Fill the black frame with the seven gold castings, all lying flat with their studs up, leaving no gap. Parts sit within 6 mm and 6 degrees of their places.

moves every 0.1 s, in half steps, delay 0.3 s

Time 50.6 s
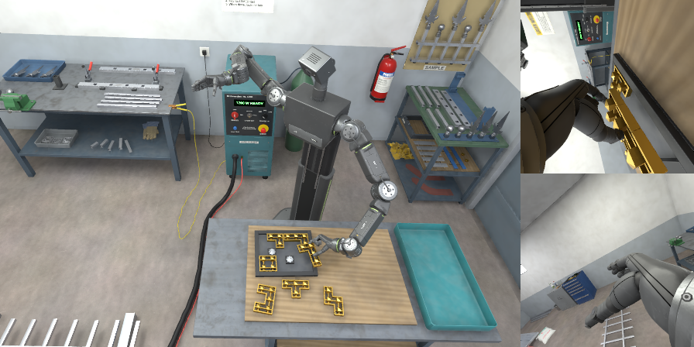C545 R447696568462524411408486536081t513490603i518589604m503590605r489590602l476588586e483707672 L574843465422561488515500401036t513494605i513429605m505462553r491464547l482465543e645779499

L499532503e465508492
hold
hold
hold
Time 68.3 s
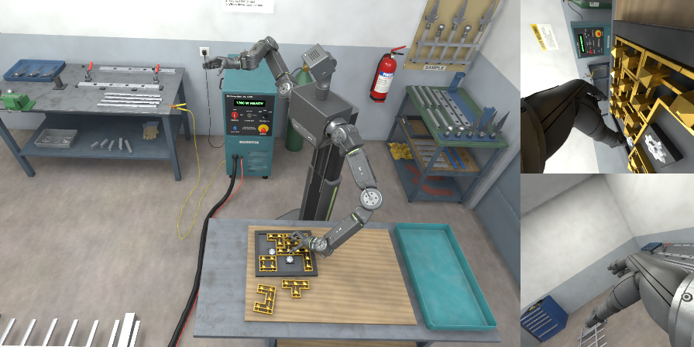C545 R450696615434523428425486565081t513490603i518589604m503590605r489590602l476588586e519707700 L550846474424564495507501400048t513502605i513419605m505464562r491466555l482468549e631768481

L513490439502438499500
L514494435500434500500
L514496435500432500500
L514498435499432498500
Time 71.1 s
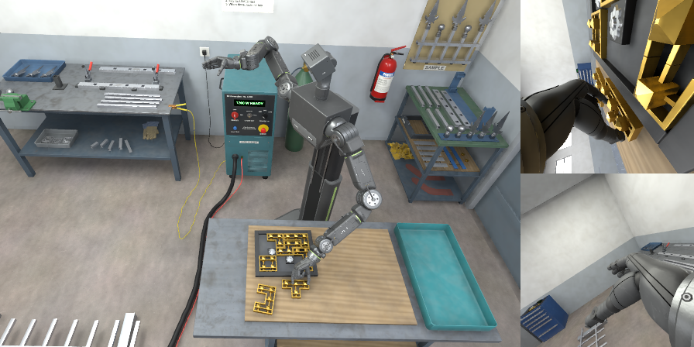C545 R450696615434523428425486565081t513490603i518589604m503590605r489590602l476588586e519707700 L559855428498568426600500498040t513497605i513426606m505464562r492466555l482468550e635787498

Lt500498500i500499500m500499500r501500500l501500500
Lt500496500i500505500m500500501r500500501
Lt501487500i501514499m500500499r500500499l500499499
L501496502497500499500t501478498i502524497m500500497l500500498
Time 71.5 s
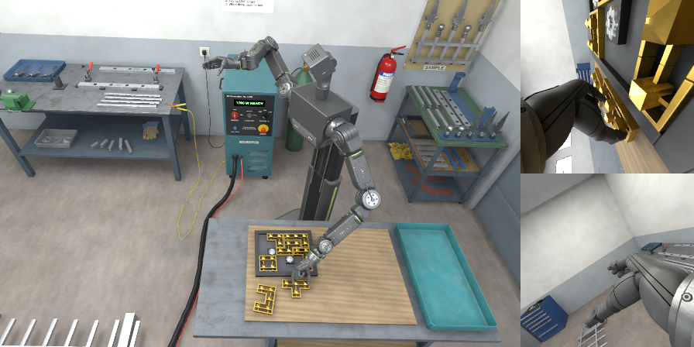C545 R450696615434523428425486565081t513490603i518589604m503590605r489590602l476588586e519707700 L559855428498568426600500498037t513495605i513427606m505463561r492466554l483468549e635788498

L501490502491500499500r500500497
L501478502487500501500t501477497i501522496m500500497l500500498
L503462501485500501500i501522496r500500498
L503444501m500500497r500500498l501499498
L503428503494500500500e532480499
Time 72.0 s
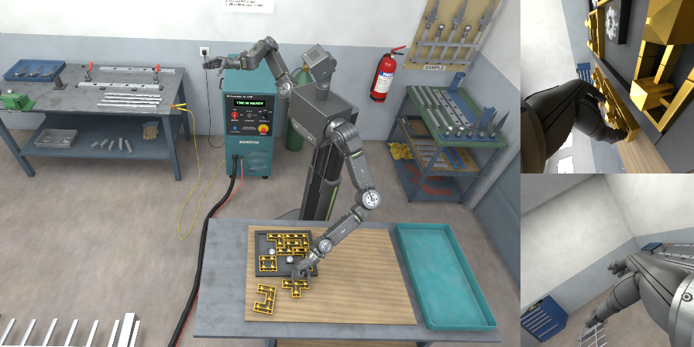C545 R450696615434524429425486565081t513490603i518589604m503590605r489590602l476588586e519707700 L559854428498565424600500498035t513494605i513429606m505463558r492466552l482467547e635789499

L501416502m500500498r500500498l500500498e534466487
L501412502m500500498r500500498l500500498e535458480
L501424502e528460479
L501450502e518472485
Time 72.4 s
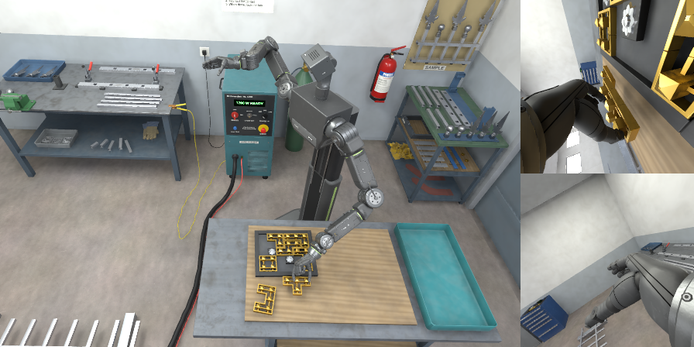C545 R450696615434523429425486565081t513490603i518589604m503590605r489590602l476588586e519707700 L559842428498562421600500498035t513494605i513430606m505463555r492466550l482467545e640786500

Lm500499499r499499499l500499499e508486493
L501492502
hold
hold
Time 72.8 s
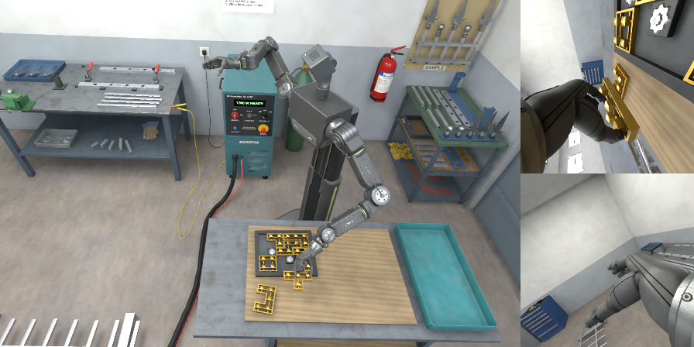C545 R450696615434523429425486565081t513490603i518589604m503590605r489590602l476588586e519707700 L559834428498562421600500498036t513494605i513430606m505463554r492466548l482466544e643781497

Lm500500499r500499499l500499499 B501499501
B506495503
B512489506
B519483510
B524477514
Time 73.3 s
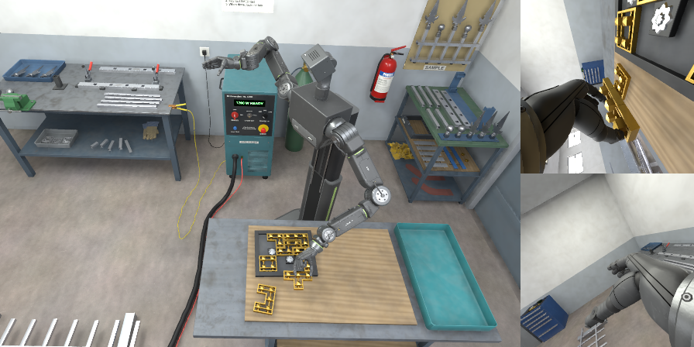C545 R450696614434523428425486564081t513490603i518589604m503590605r489590602l476588586e518707700 L559834428498562421600500498036t513494605i513430606m505462553r491465547l482465543e642781497

B531472517
B536467519
B541463521
B545460524
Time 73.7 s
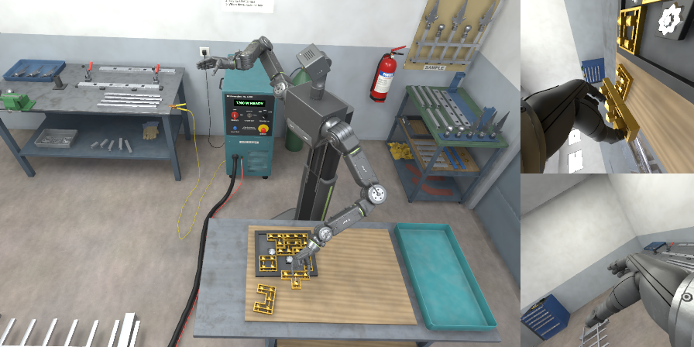C545 R439696612437523426423486562081t513490603i518589604m503590605r489590602l476588586e501708699 L554834429501562421600500501036t513494605i513430606m505462552r491465547l482465542e633781502

B549457526
B551455528
B553452529
B555451530
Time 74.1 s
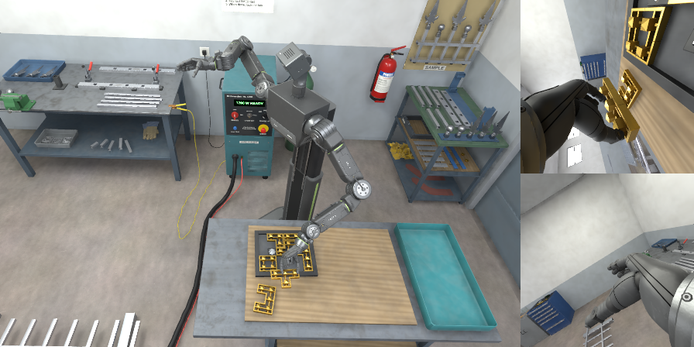C545 R415696606441523422419486557081t513490603i518589604m503590605r489590602l476588586e470707696 L542834431506562422600500507036t513494605i513430606m505462552r491465547l482465542e616781508

B556451530
B555452529
B553452528
B551454528
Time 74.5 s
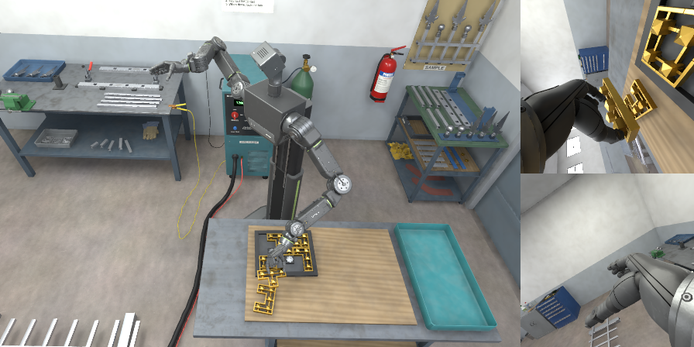C545 R385696595448523418414486550081t513490603i518589604m503590605r489590602l476588586e433707690 L526834431513562422599500516036t513494605i513430606m505462552r491465547l482465542e593781514

B549457527
B546460525
B541463522
B536467519
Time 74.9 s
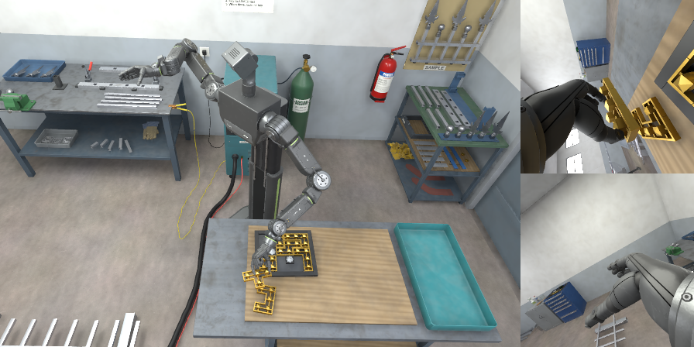C545 R356697582455523414411487543081t513490603i518589604m503590605r489590602l476588586e397707681 L511834430519562424597500524036t513494605i513430606m505462552r491465547l482465542e572781519

B531472516
B526477514
B519482511
B513488507
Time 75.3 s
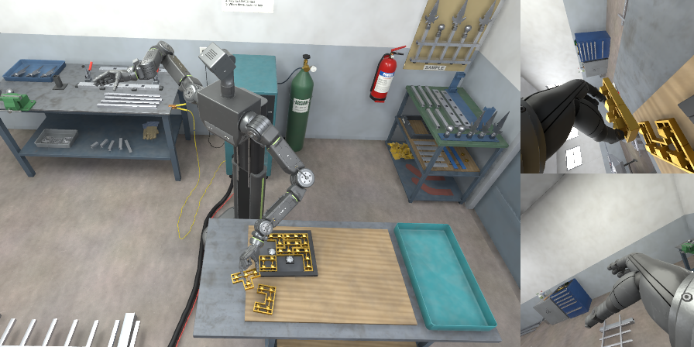C545 R334697569461524411408487537081t513490603i518589604m503590605r489590602l476588586e372708673 L498834429524562425595500530036t513494605i513430606m505462552r491465547l482465542e556781521

B506494503
Lt500477497r500499500
hold
hold
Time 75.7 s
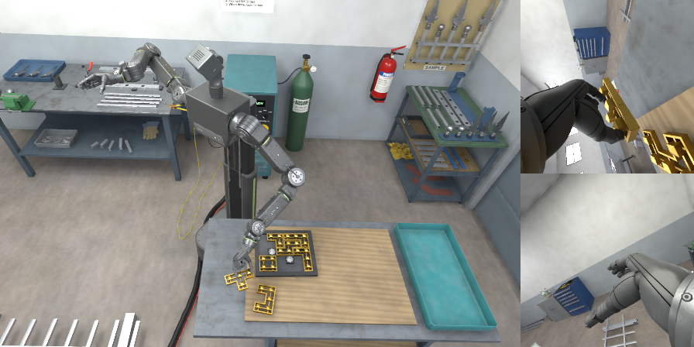C545 R327697565463524410407487535081t513490603i518589604m503590605r489590602l476588586e363708669 L494834428526562426595500533036t513494605i513430606m505462552r491465547l482465542e550781522

hold
hold
hold
hold
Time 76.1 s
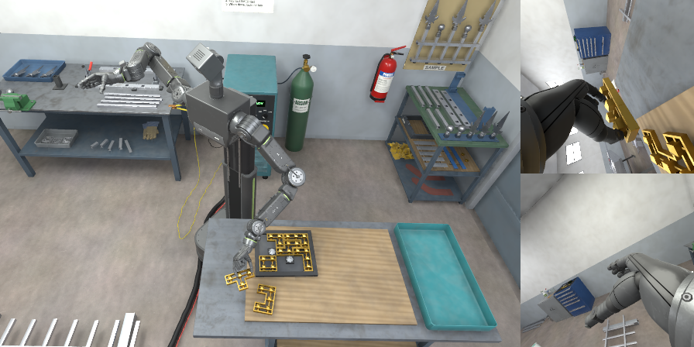C545 R328696565463523410407486535081t513490603i518589604m503590605r489590602l476588586e363707669 L495834428526562426595500533036t512494605i513430606m505462552r492464547l482465542e549781522

hold
hold
hold
hold
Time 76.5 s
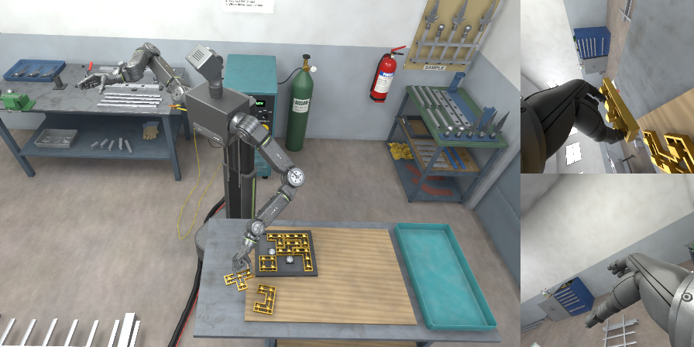C545 R327697565463524410407486535081t513490603i518589604m503590605r489590602l476588586e363707669 L494834428526562426595500533036t512494605i513430606m505462552r492464547l482465542e549781522

L502500512500494500500
L507500523500486500500
L514504542498474501500
L519504557498464501500
